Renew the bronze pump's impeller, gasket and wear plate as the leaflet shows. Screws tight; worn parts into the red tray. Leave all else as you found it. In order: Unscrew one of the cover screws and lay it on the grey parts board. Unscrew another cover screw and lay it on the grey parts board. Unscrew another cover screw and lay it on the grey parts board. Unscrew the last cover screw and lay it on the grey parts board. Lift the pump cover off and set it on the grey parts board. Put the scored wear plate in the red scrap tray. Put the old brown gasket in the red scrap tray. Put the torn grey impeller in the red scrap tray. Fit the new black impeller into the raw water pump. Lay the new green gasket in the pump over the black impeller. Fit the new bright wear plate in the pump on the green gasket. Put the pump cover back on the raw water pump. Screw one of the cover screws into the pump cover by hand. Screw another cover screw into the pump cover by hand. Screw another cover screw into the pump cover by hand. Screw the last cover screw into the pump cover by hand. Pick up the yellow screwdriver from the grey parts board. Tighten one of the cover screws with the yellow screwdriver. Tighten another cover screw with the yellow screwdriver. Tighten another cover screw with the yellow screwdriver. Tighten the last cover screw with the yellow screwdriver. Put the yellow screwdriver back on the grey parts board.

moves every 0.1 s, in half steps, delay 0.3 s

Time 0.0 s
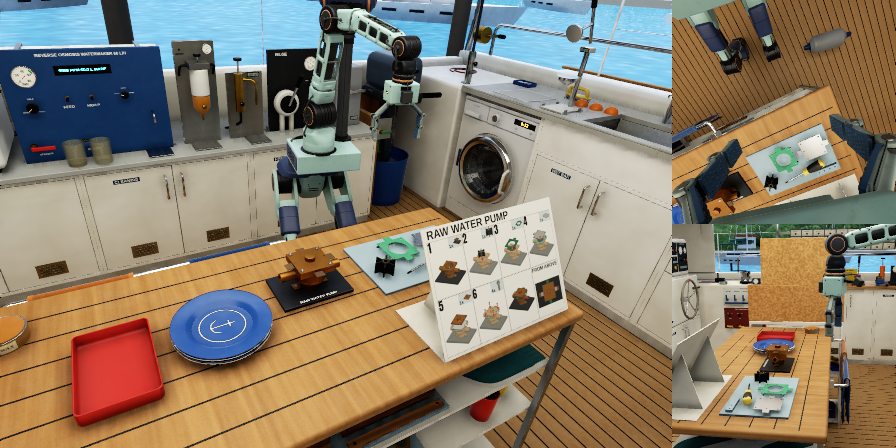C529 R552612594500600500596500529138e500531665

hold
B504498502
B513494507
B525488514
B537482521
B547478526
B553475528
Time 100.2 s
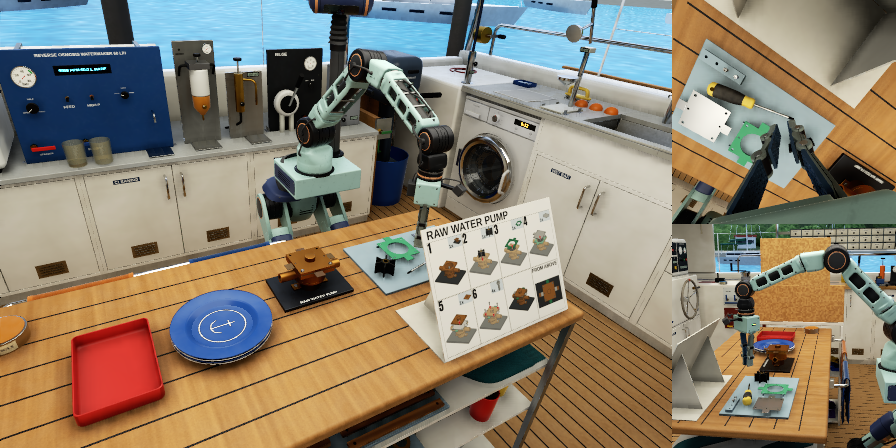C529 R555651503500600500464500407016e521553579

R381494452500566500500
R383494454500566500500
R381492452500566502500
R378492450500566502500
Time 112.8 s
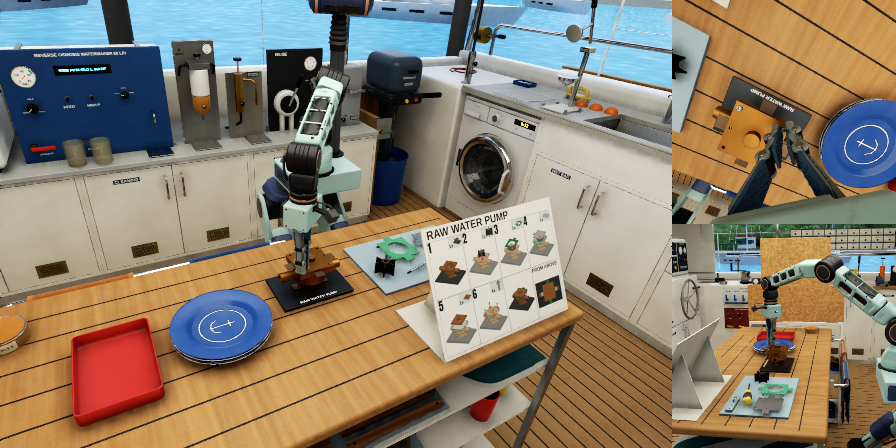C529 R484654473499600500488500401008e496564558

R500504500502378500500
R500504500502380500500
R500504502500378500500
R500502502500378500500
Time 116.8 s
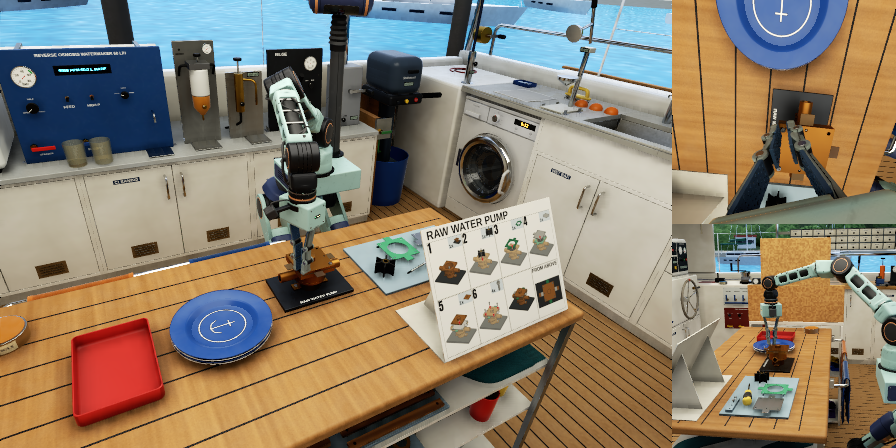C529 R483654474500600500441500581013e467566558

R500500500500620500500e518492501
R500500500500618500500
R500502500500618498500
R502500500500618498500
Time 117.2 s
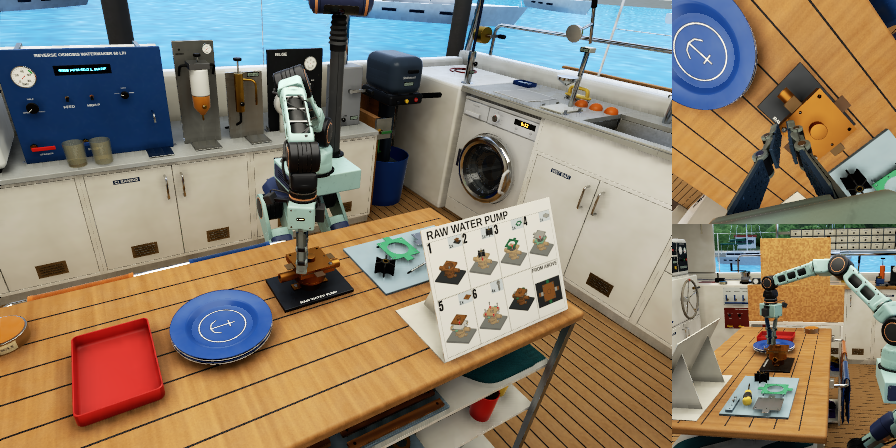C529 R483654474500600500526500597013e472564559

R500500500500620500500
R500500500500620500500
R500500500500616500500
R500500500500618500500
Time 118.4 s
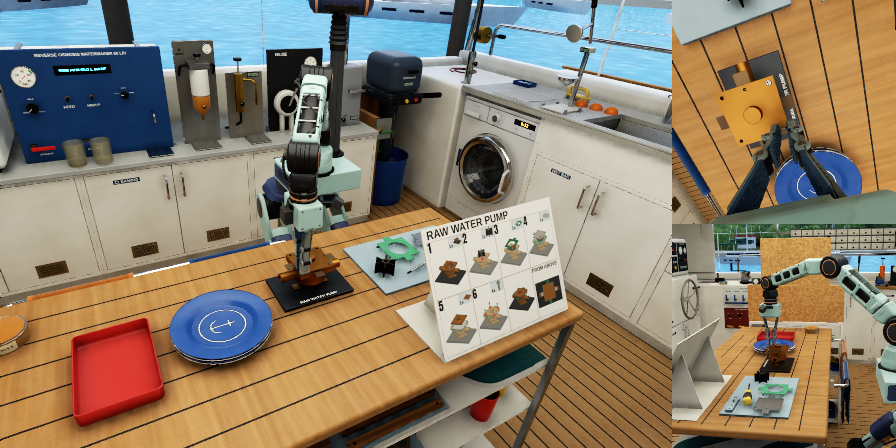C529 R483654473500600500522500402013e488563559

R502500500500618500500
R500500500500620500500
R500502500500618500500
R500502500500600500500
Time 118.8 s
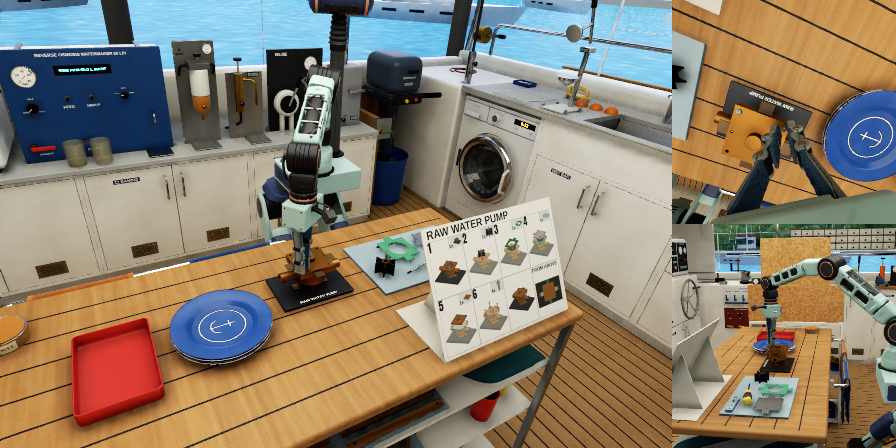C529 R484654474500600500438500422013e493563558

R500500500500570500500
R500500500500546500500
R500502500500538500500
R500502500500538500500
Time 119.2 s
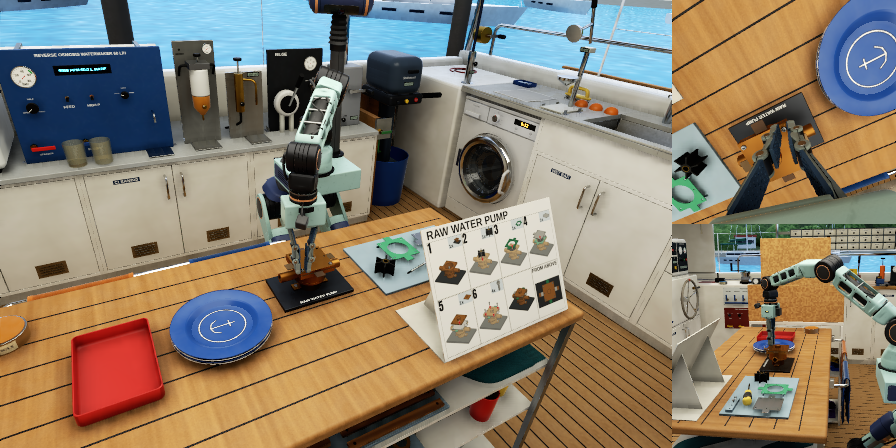C529 R484654474500600500402500482013e498565558

R500504502500538500500e532514496
R498502500500530500500e552524493
R502500500500514500500
R502500500500504500500
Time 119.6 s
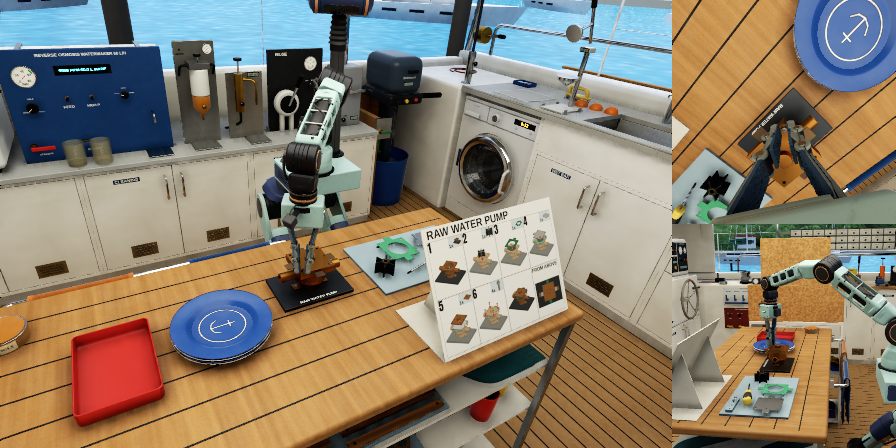C529 R483654474500600500401500512013e502566558

hold
hold
R500500500500500500487
hold
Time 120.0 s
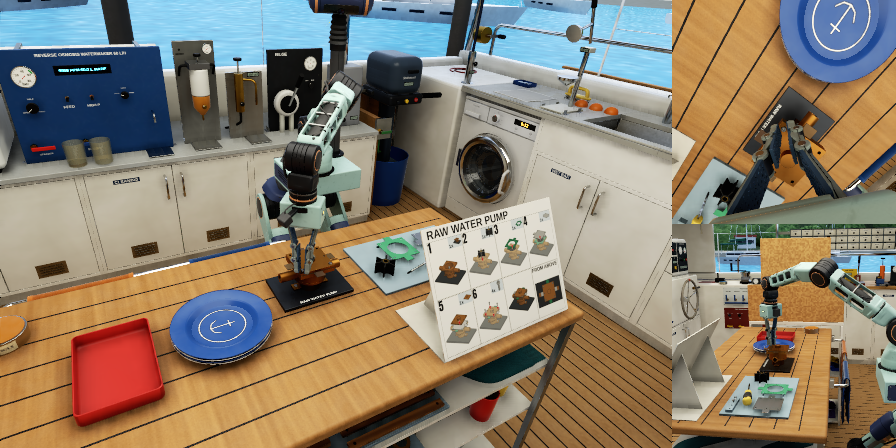C529 R483654474500600500402500519013e506568557

hold
hold
R500500500500480500500
R500500500500436500500
R500500500500398500500
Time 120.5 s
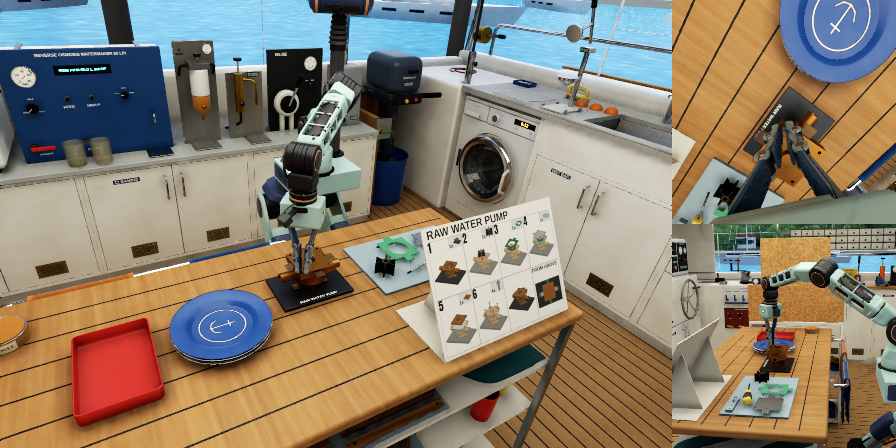C529 R484654474500600500402500519008e506568557

R500500500500382500500
R500500500500382500500
R500500500500382500500
R500500500500382500500
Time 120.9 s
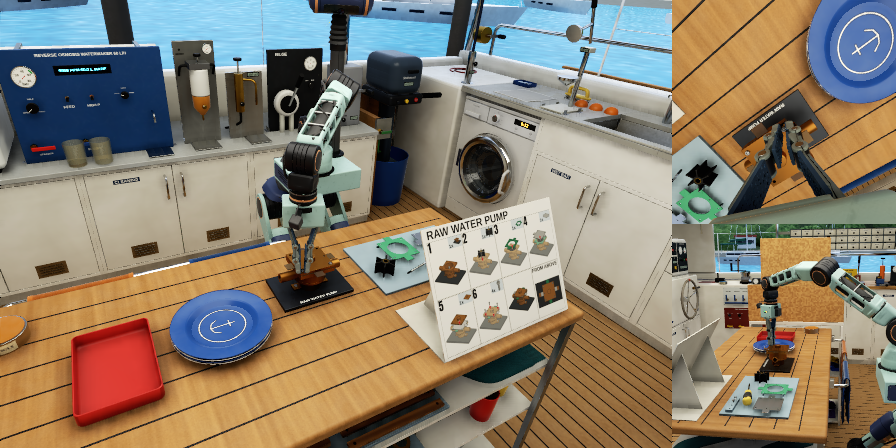C529 R483654474500600500406500466008e502566558

R502500500500380500500
R502500500500382500500
R502500500500382498500
R502500502500382498500
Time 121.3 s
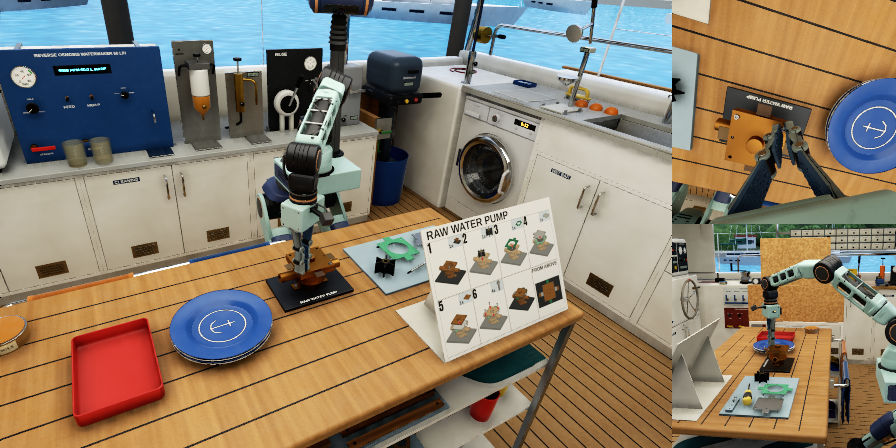C529 R483654474499600500468500405008e497564558

R502500502500382500500
R502500502502382500500
R500500502502382500500
R500498502502382500500
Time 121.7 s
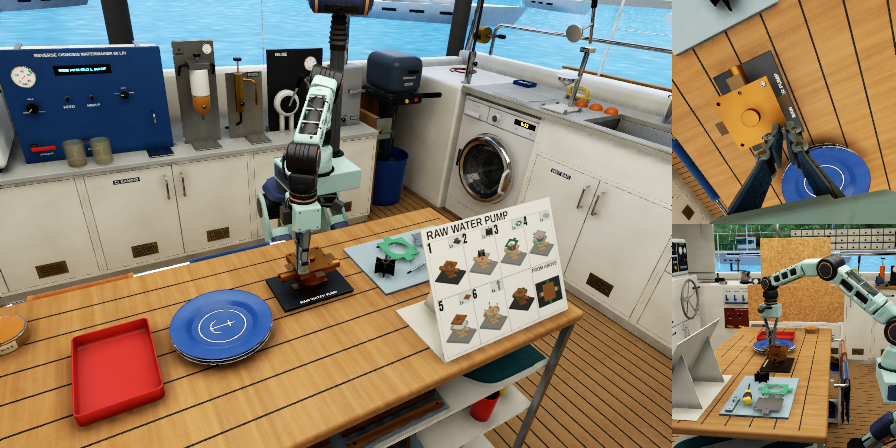C529 R483654473500600499553500415008e492563559

R500498502500382500500
R500498502500382500500
R498498502500384500500
R498498502502382500500
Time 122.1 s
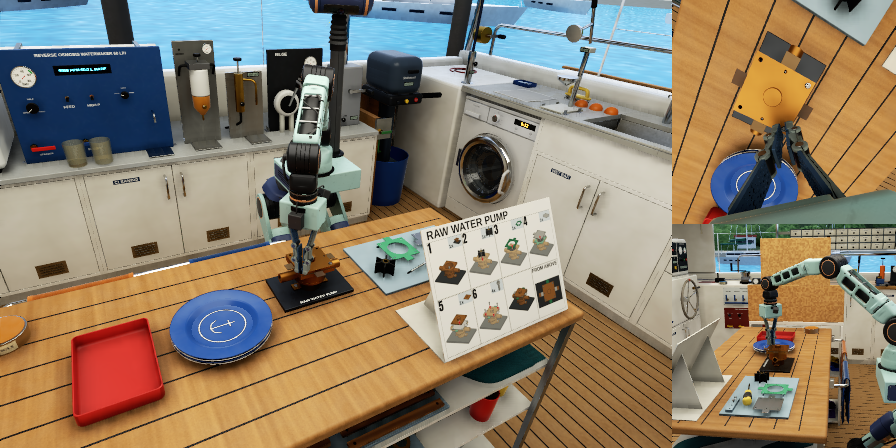C529 R484654473499600500599500488008e487562559

R498498502500382500500
R498498502500380500500
R496498502500382502500
R496498502500384502500
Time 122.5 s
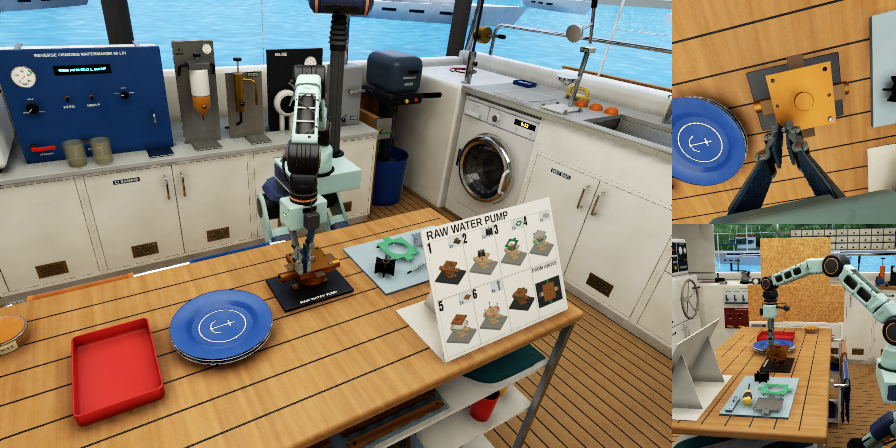C529 R484654473500600500572500569008e481562559

R496498500500382500500
R496498500500380500500
R496498500500384500500
R496498500498384502500
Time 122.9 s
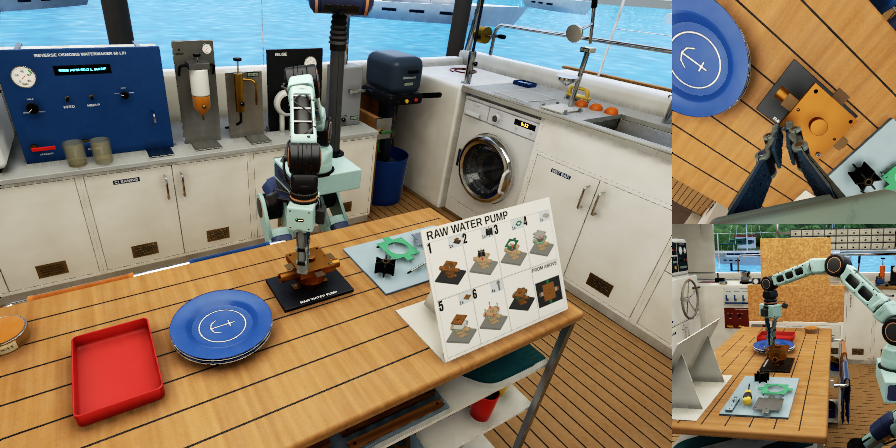C529 R484654474500600500491500600008e476563559

R496498500498380502500
R496498498500396500500
R496498498500428500500
R498498498500452500500
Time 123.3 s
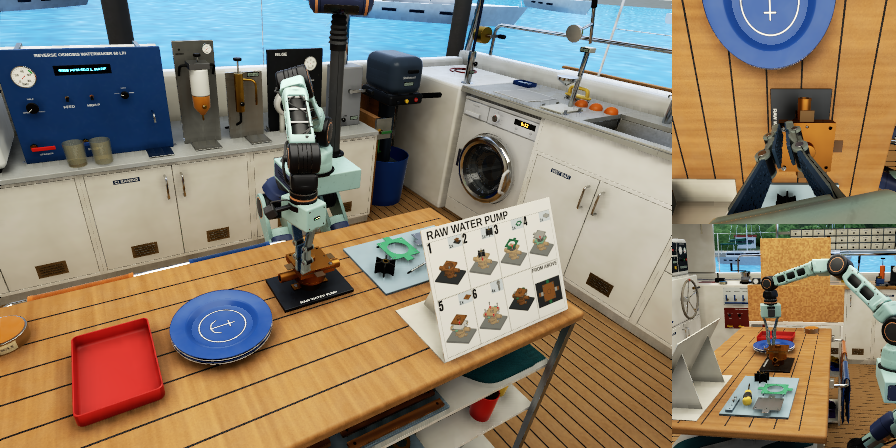C529 R484654474500600500417500556008e471564559

R498498498498462500500
R498498498498462500500
R498500500500462500500e474514498
R498500498500466500500e449532493
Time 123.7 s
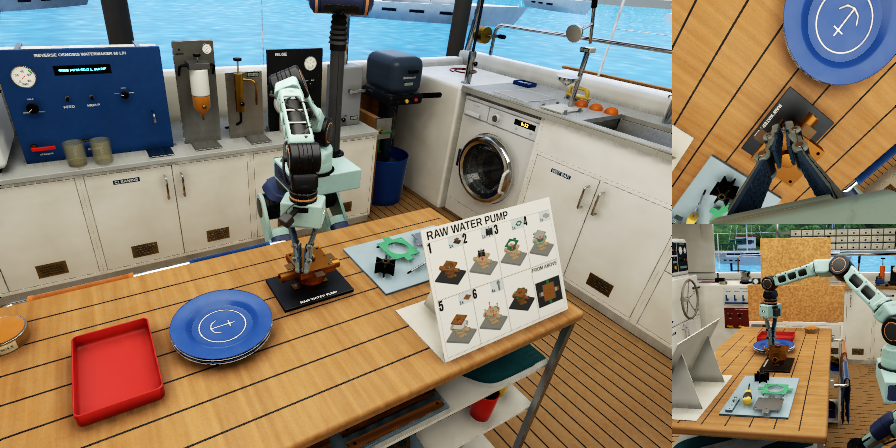C529 R484654474500600501400500507008e469566558

R498498498500480500500e456528495
hold
hold
hold
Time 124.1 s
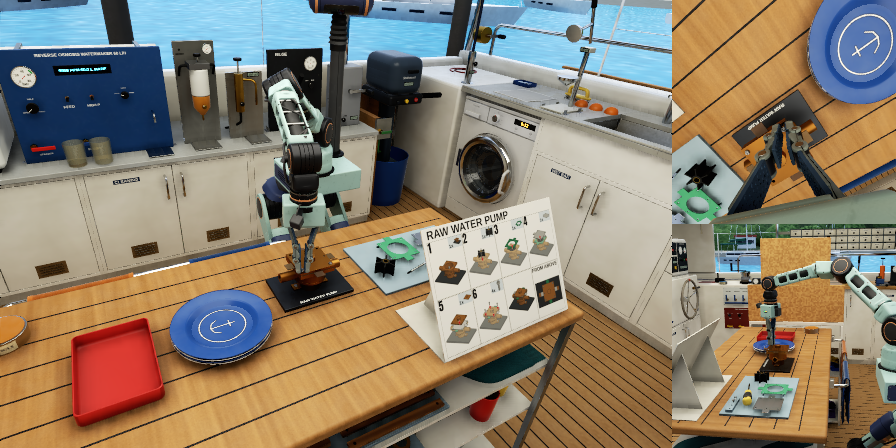C529 R484654474499600500402499481008e461570557

R498498498498502500510
R498498498498502500505
hold
R500502500
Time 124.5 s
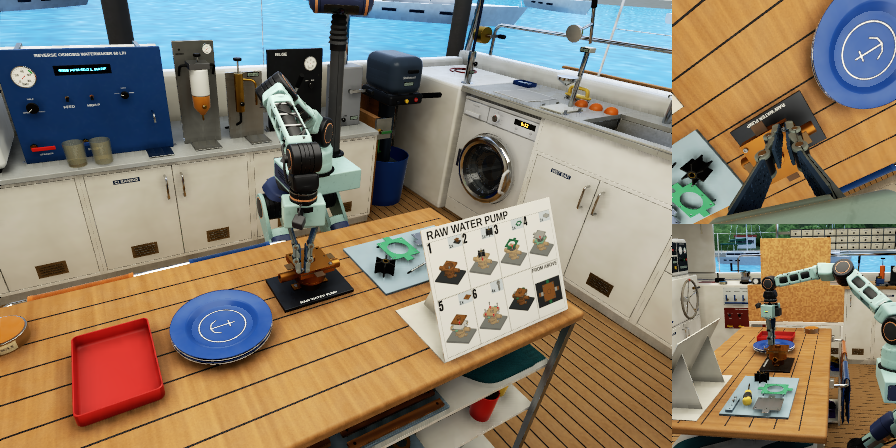C529 R484654474500600500402500480008e461570557

R500502500500526500500
R500500500500574498500
R500498500500608498500
R500498502502618500500
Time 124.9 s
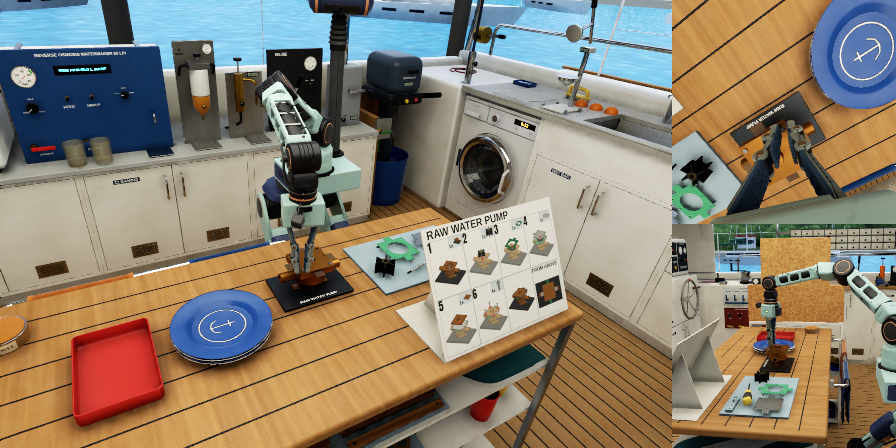C529 R483654474499600500401499487013e461570557

R502498500502618500500
R502500500500620500500
R500500500500620500500
R500500500500616500500
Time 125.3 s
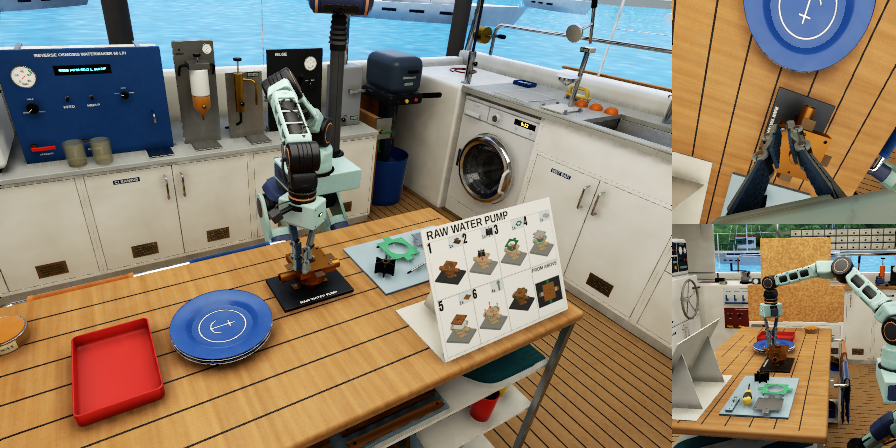C529 R483654474500600500424500565013e466567558

R500500500500620500500
R502500500500620500500e518494503
R502500500500620500500
R500502500500618498500
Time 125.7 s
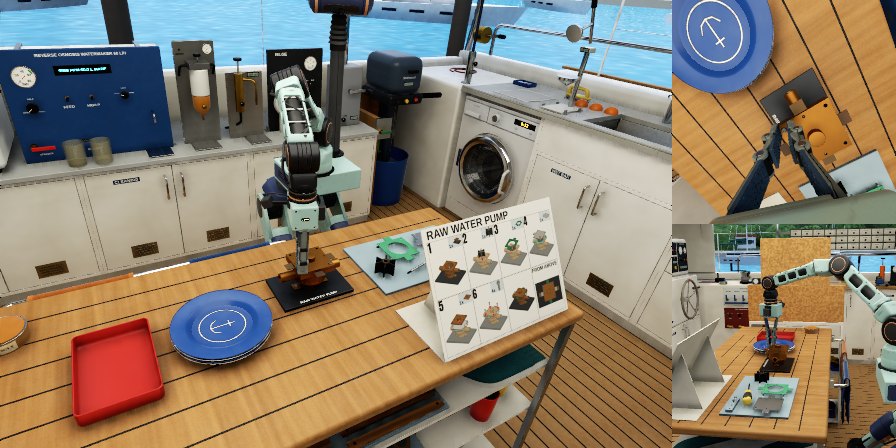C529 R483654474500600500503500600013e471565558

R500500500500618500500
R500498500500618500500
R500498500500618500500
R500500500500618498500
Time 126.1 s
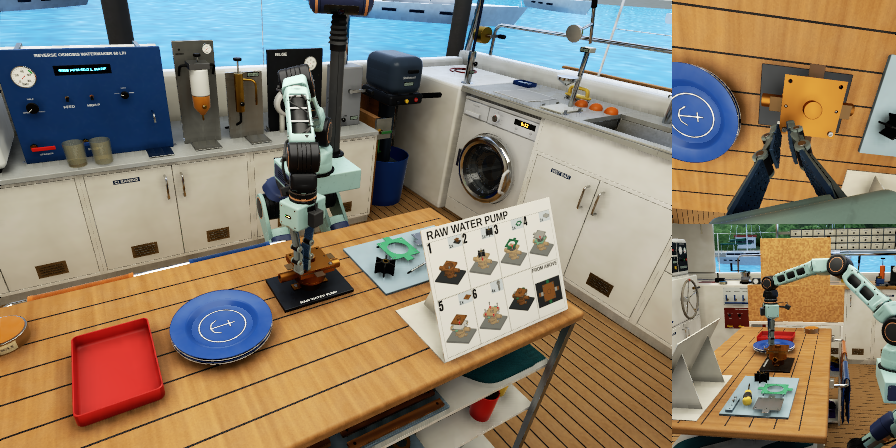C529 R483654474500600500580500561013e476563559

R500502500500620498500
R500502500500618500500
R500500500500616500500
R500500500500620500500
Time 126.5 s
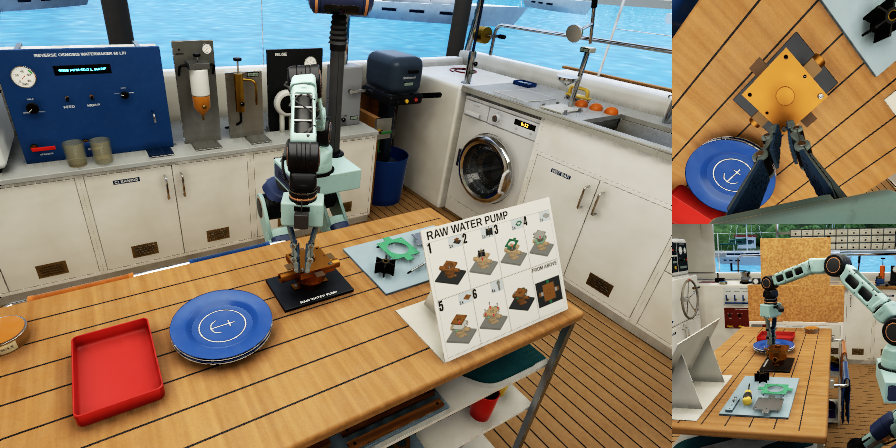C529 R483654474500600500597500476013e481562559

R500500500500618498500
R502500500500618498500
R500500500502618500500e518504499
R500500500502618500500
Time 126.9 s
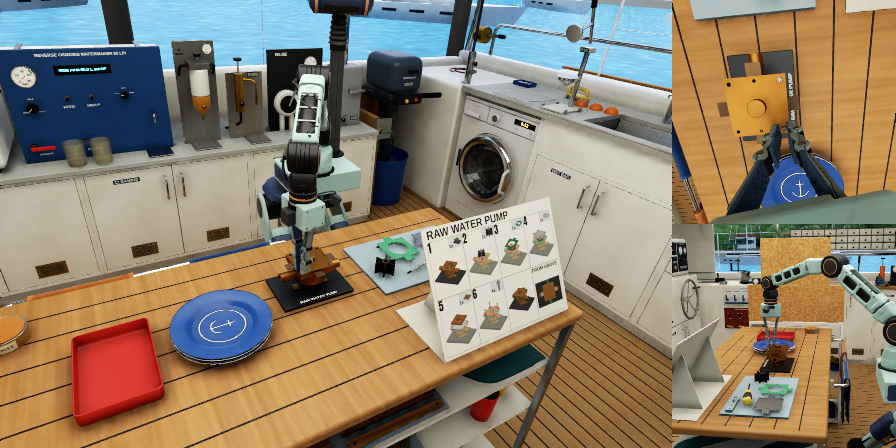C529 R483654473500600500543500409013e487562559

R498502500500620500500
R502502502500618500500
R502500502500618500500
R500500500500618500500
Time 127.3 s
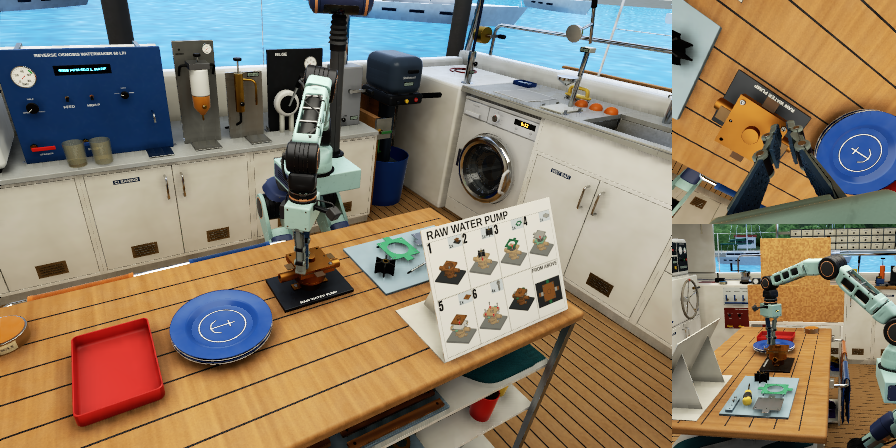C529 R483654473500600500457500410013e492563559

R498500500500602500500
R500502500500568500500
R500502500500544500500
R500502500500538500500
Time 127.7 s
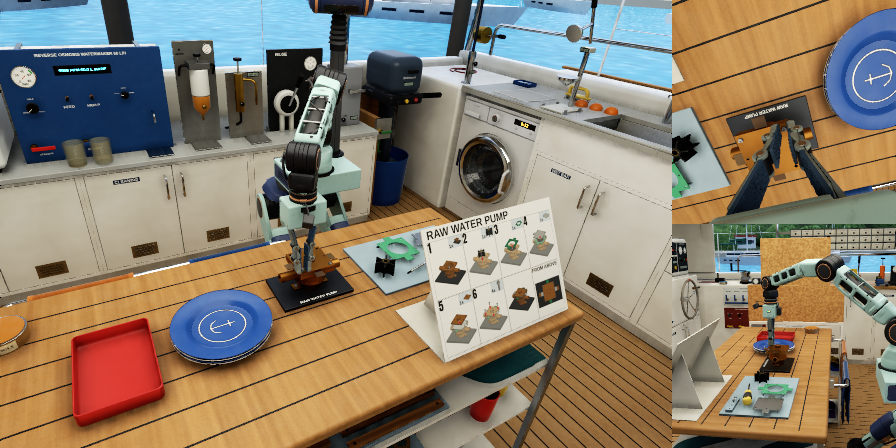C529 R483654474500600500404500472013e497564558

R500502500500538500500
R500502502502538500500e534518494
R500502500502532500500e554528493
R502500498500518500500
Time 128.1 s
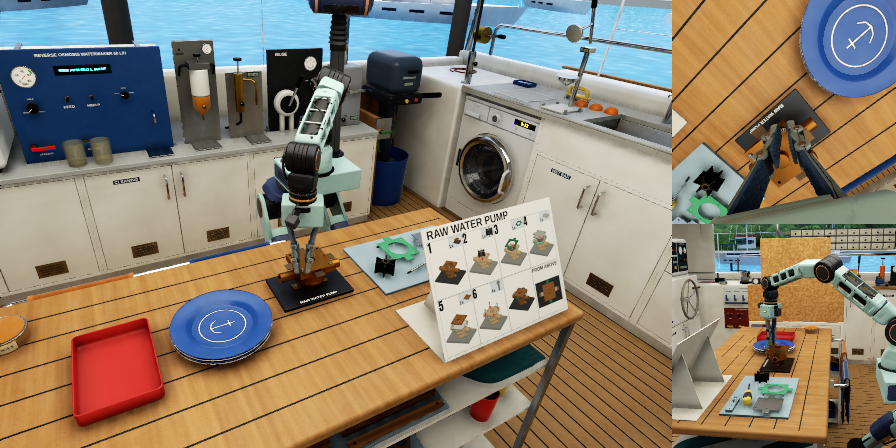C529 R483654474500600500400500504013e499565558

hold
hold
hold
R502500500500498502487
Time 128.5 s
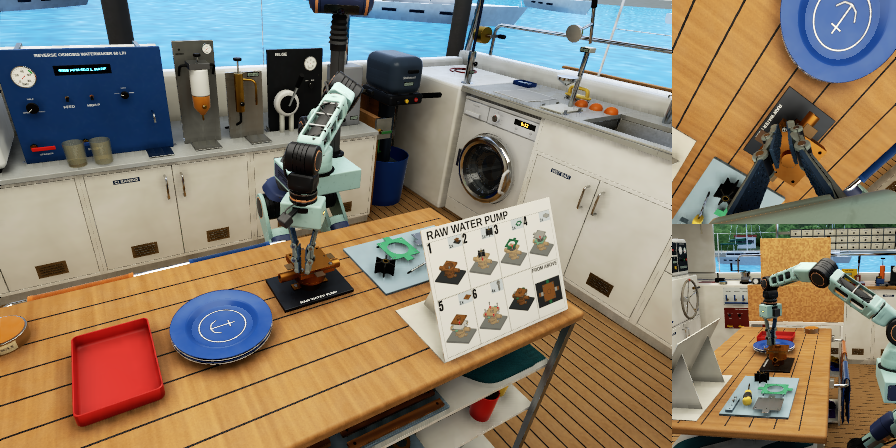C529 R483654474500600500402500519013e506568557

hold
R500500500500500500500
hold
R500500500500496500500
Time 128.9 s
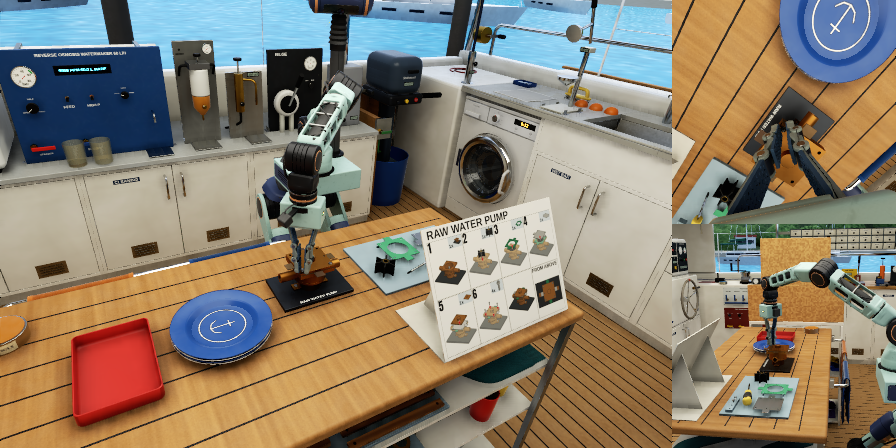C529 R484654474499600500402499518008e506568557

R500500500500460500500
R500500500500414500500
R500500500500388500500
R500500500500382500500
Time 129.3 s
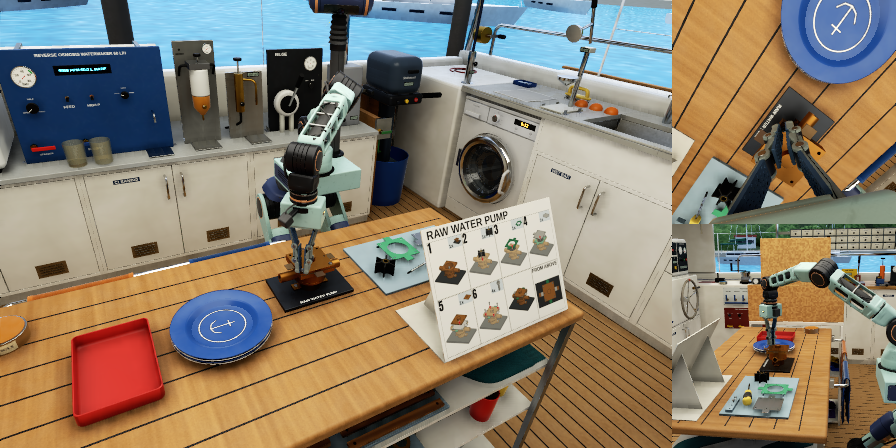C529 R484654474500600500400499506008e505568557

R500500500500382498500
R500500500500382498500
R500500500500382500500
R500500500500382500500
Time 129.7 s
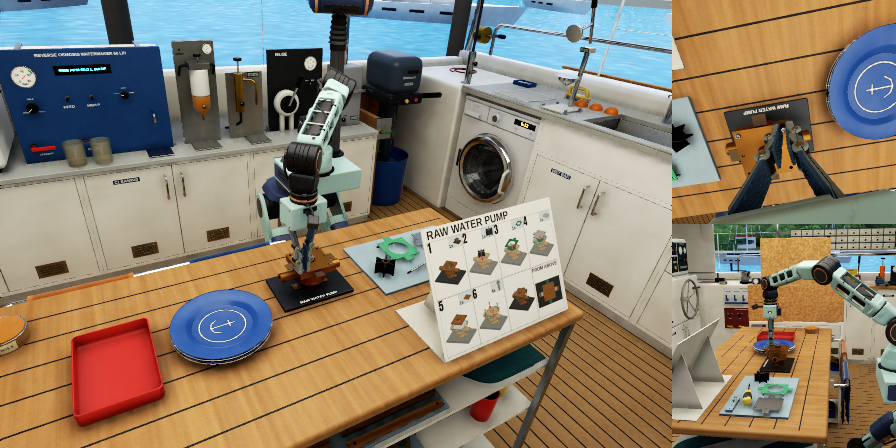C529 R483654474499600500430500429008e500565558

R500500500500380500500
R500500500500380500500
R500500502500382500500
R500500502500382500500
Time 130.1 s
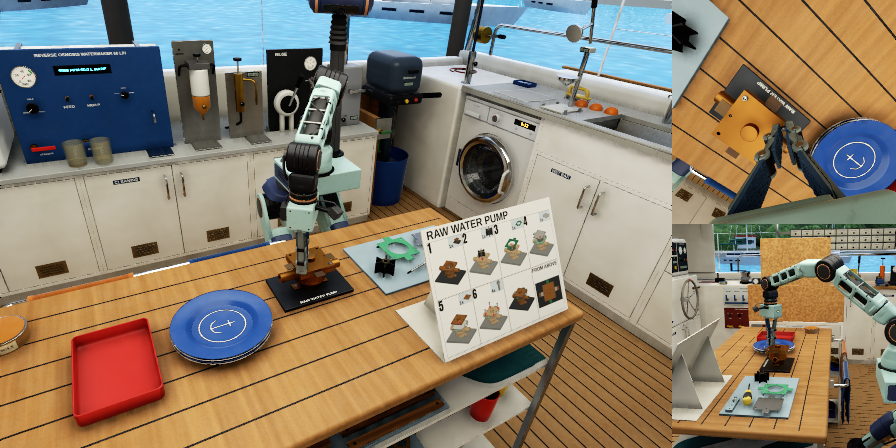C529 R483654473499600500512500401008e495564558

R500500502502382500500
R500498502502382500500
R500498502502382500500
R500498502500380500500
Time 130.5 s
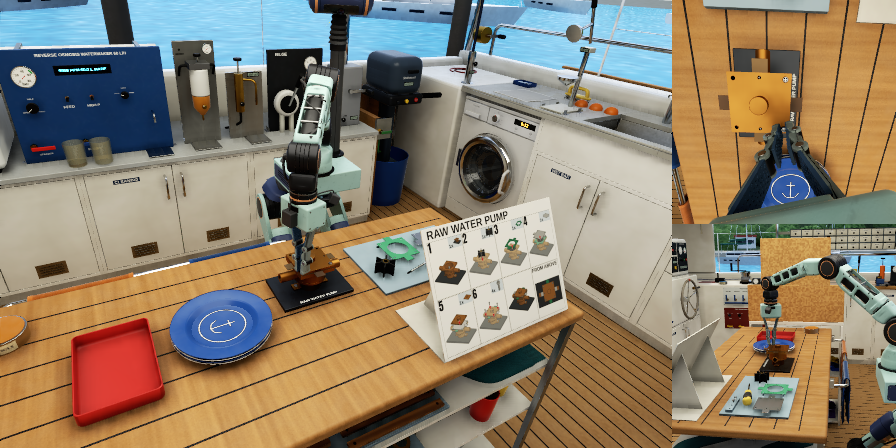C529 R483654473500600499584500446008e490562559

R498498502500380500500
R498498502500380500500
R498498502500384502500
R498498502500382502500
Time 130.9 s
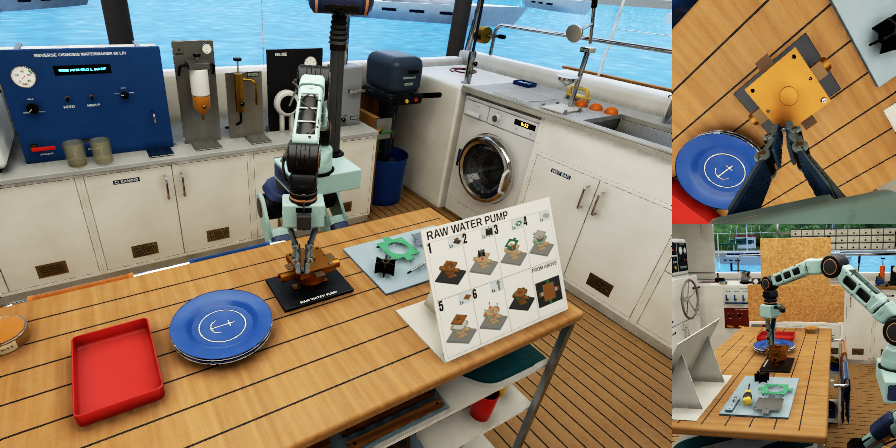C529 R484654473500600500595500532008e485562559

R498498502500382502500
R498498502500380500500
R496498500500382500500
R496498500500382500500
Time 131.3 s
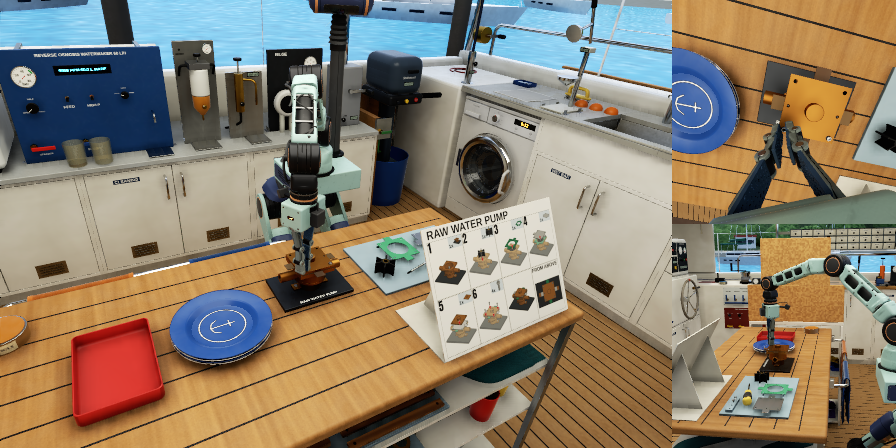C529 R484654473500600500535500594008e480563559

R496498500500380502500
R496498500500382502500
R496498500500384500500
R496498500500386500500
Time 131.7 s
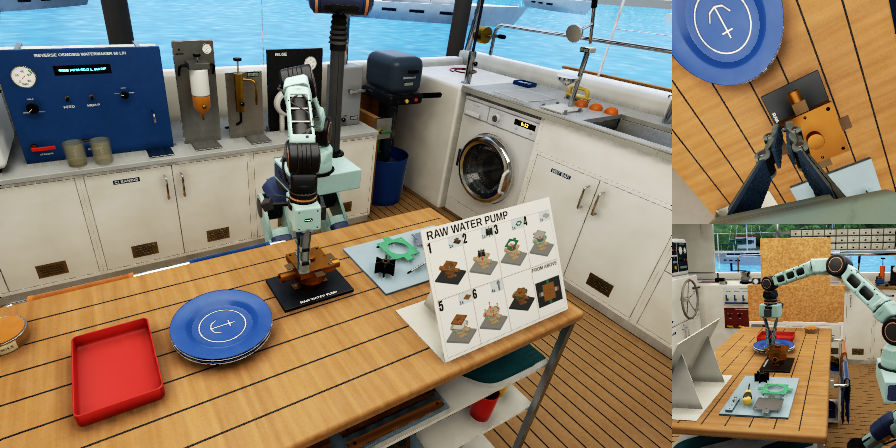C529 R484654474500600500449500586008e474564559

R498498500498410500500
R498498498498440500500
R498498498500458500500
R498498498500462500500
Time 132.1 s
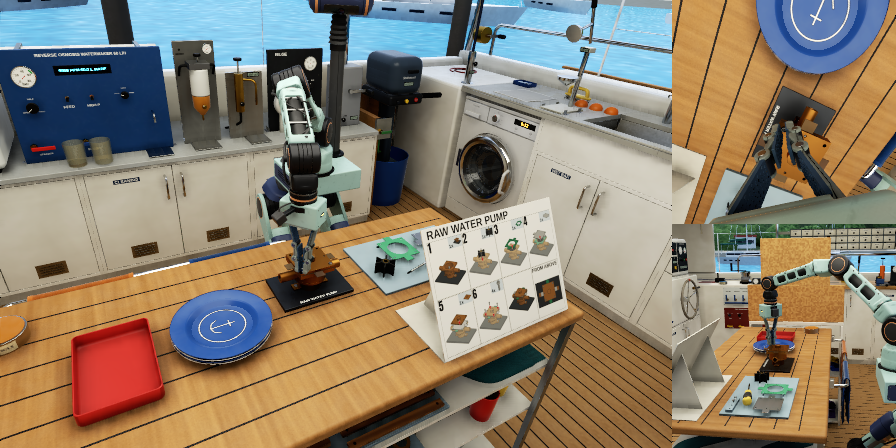C529 R484654474500600500403500523008e470565558

R498498500500462500500e486506499
R498500500500464500500e460522497
R498498500500472500500e450530495
hold
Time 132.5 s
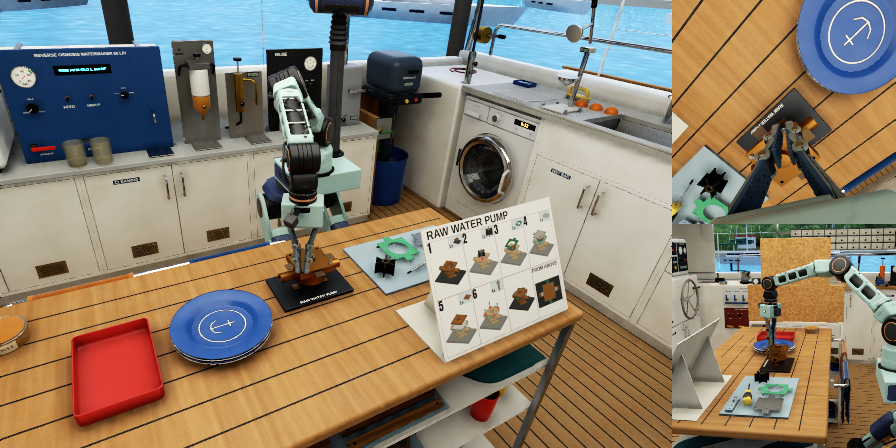C529 R484654474500600500400500493008e467566558

hold
R498498498
hold
hold
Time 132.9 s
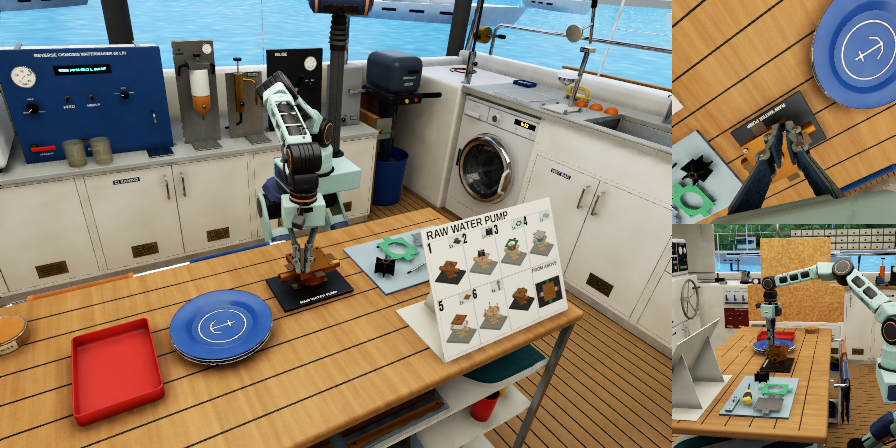C529 R484654474500600500402500480008e461570557

R498498500498500500510
R498498500498500500505
hold
hold
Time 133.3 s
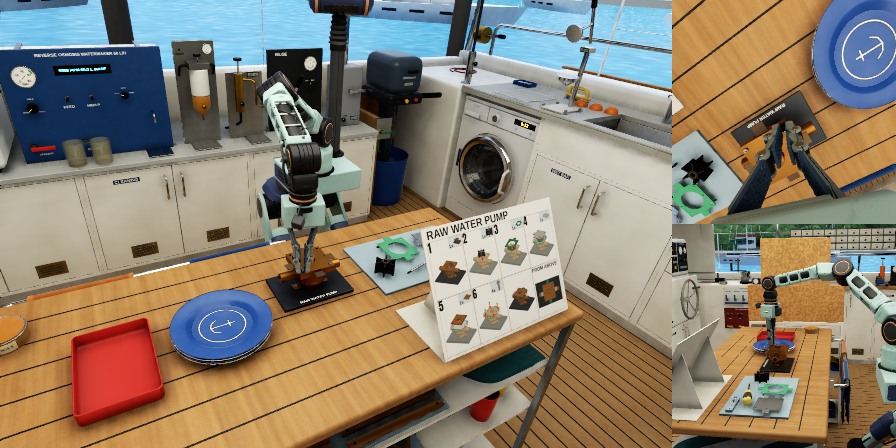C529 R484654474500600500402500480010e461570557

R500500500500526500500
R500500500500574500500
R502500500500606500500
R502500500502614500500e518492501
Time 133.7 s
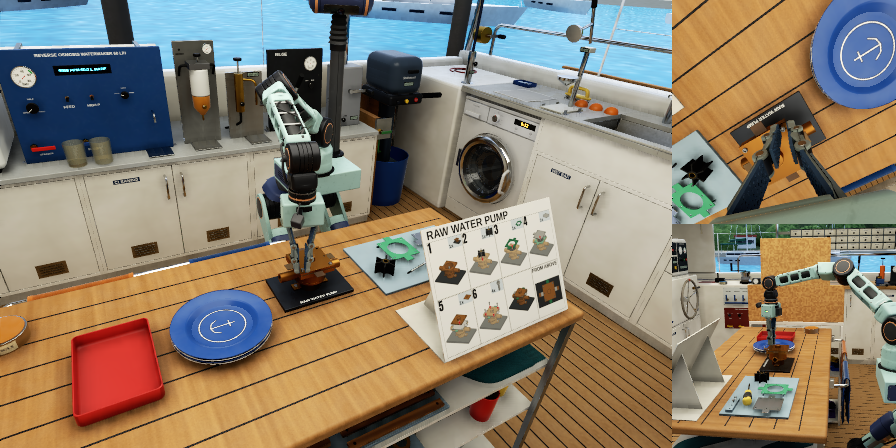C529 R483654474500600500401500487013e461570558

R500498500500616500500
R500500500500616500500
R502500500500618498500
R500500500500618498500
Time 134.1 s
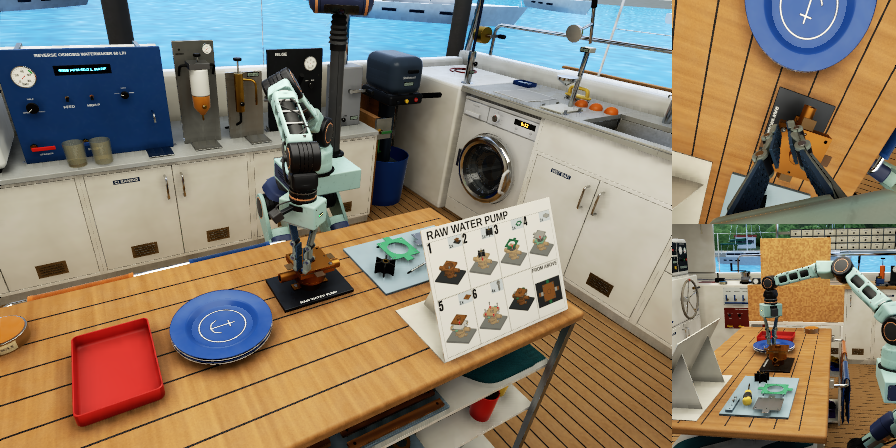C529 R483654474500600500423500564013e465567558

R498500500500618500500
R502498500500614500500
R502500500500618500500
R500500500502618500500
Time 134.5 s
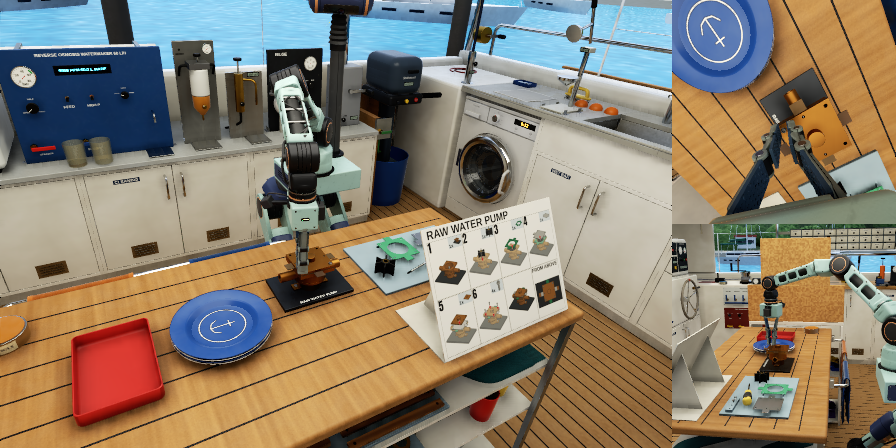C529 R483654474500600500501500600013e471565559

R500500500502616498500
R500500500500616498500
R500500500500618500500e518496503
R500500500500616500500
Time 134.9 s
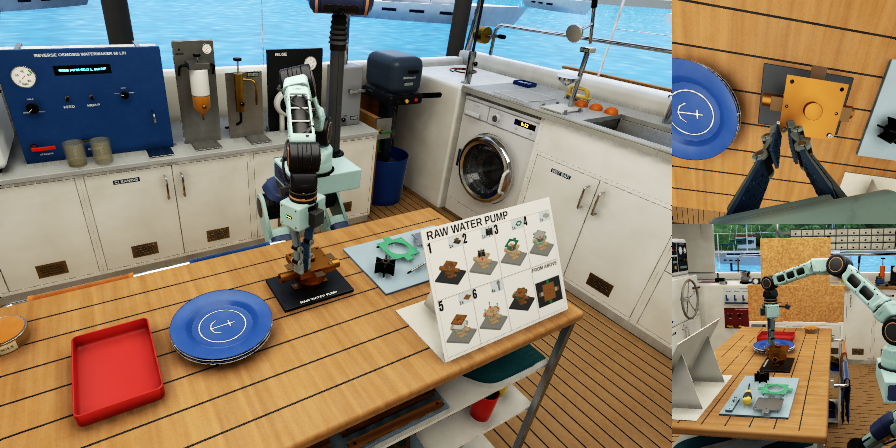C529 R484654473500600500577500564013e476563559

R500502500500616500500
R500500500500618500500
R500500500500616500500
R500500500500618500500
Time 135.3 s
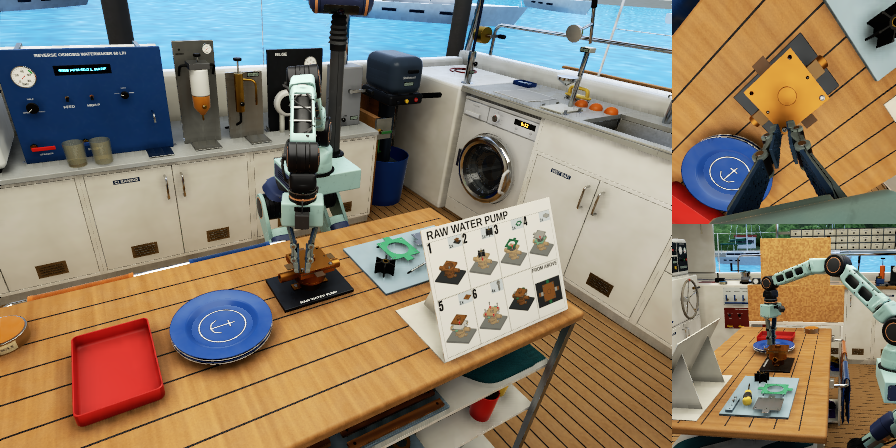C529 R483654474500600500598500481013e481562559

R500500500500616500500
R500500500500618498500
R500500500500616498500
R500500500500614500500
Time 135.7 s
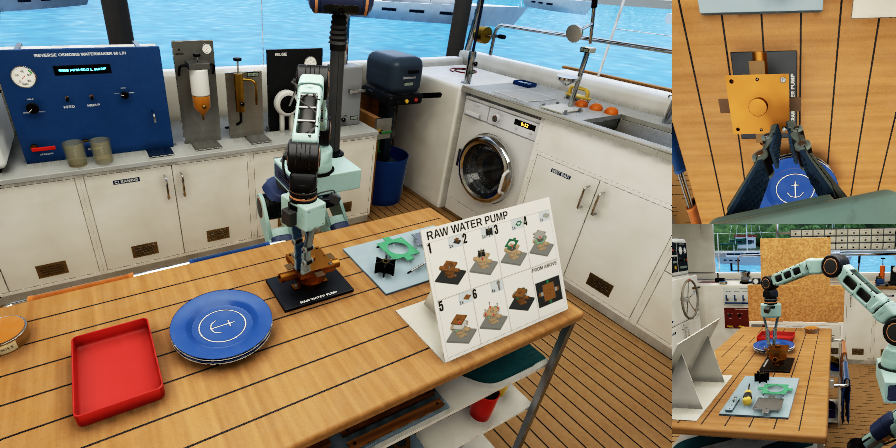C529 R483654474499600500548500412013e487562559

R500502500500616500500
R500502500500616500500
R500500500500618500500e518504499
R502500500500618500500
